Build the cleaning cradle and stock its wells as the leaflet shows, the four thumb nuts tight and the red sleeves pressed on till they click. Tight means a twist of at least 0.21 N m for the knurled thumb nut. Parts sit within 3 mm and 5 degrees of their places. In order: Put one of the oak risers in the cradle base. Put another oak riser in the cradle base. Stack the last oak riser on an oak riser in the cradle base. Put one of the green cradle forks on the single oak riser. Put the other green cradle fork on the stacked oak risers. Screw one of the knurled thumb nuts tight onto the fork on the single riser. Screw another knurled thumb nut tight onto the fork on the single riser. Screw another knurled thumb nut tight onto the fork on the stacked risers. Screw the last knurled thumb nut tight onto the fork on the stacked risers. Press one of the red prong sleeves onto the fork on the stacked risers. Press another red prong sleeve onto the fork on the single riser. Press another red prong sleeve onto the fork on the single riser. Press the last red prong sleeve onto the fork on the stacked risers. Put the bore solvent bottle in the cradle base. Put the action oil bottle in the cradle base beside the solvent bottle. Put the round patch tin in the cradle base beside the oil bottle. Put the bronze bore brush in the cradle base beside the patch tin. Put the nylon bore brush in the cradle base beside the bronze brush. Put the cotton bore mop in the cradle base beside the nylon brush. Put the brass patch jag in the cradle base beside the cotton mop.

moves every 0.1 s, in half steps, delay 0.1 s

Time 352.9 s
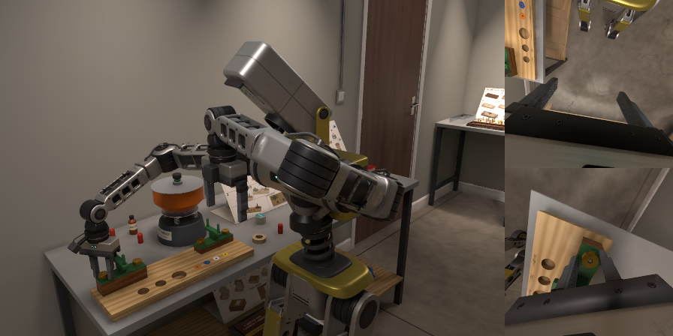C518 R380673516499600500403500523039e425593568 L482598466500600500567500425110e522552406

R500470500
R501448510502498500500
R506430525506494501500
R512422545510490503504
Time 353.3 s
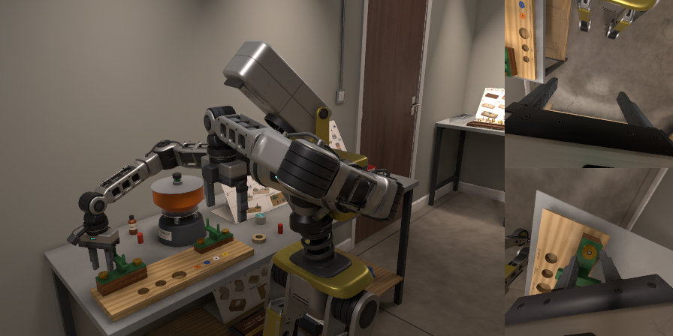C518 R381664518499600501402499521039e426591570 L482598466500600500567500425110e522552406

R519424564517486504500
R523430578519482505500
R526436583521480505500
R524442582521482503500
